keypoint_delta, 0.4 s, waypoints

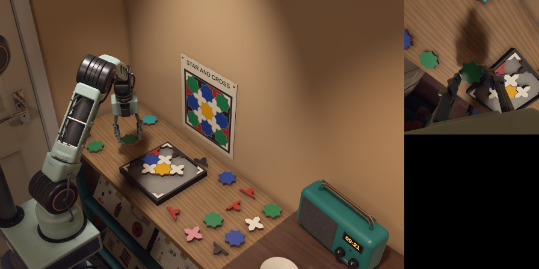R -282 1145 1438, 1 100 1, 98 -1 17, 65. Base. Camera 1241, 0 62 78, 100 0 0

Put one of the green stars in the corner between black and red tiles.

R500500500509500502491500499 B499451500
